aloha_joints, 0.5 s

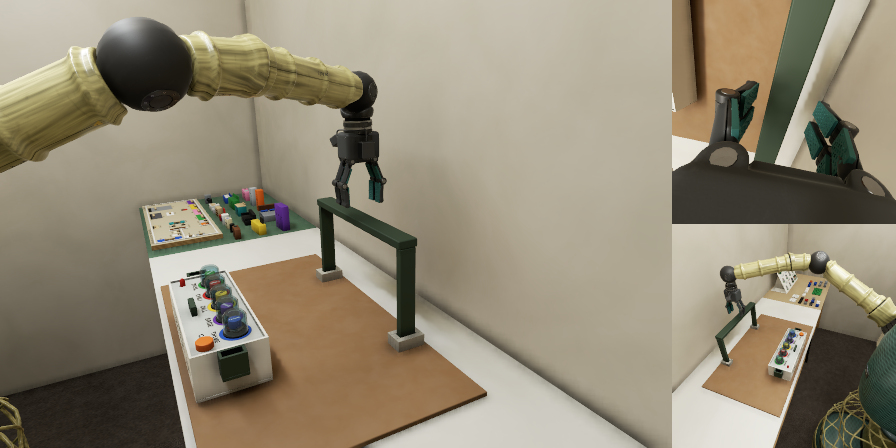R joints 115 24 54 61 -58 -82 -58, 956 -214 286, -1 -1 -100, 100 -8 -1, 72. Torso joints 654. Base. Camera 435 -1068 538, 45 84 -30, 87 -48 -5
[2.014, 0.415, 0.944, 1.067, -1.006, -1.431, -1.016, 0.64, 0.654, 0.000, 0.000, 0.000]

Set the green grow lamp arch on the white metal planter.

[1.997, 0.427, 0.927, 1.106, -1.015, -1.372, -1.008, 0.64, 0.654, 0.000, 0.000, 0.000]
